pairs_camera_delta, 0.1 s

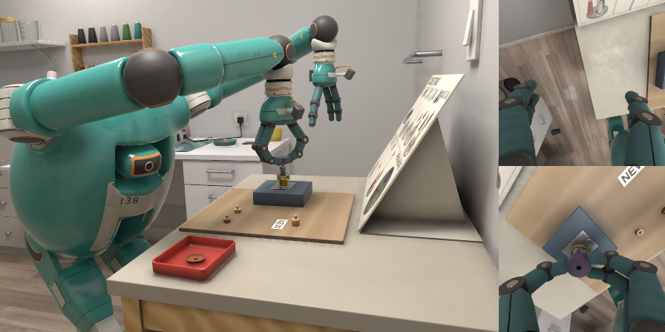R 69 -5 889, 4 98 21, -86 14 -48, 21, tips 0 -25 130, 12 14 131, -12 12 131. L 207 -131 1119, 4 98 20, -57 19 -80, 126, tips 0 75 145, 12 -74 147, -12 -74 147. Camera 266, -4 -98 -20

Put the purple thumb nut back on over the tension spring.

R: position x=+0 y=+3 z=+1 rotation rx=+0.0 ry=+0.1 rz=-0.1 grip=-15 thumb thumb_x=+0 thumb_y=+8 thumb_z=-3 index index_x=+0 index_y=-5 index_z=-3 middle middle_x=+0 middle_y=-7 middle_z=-3
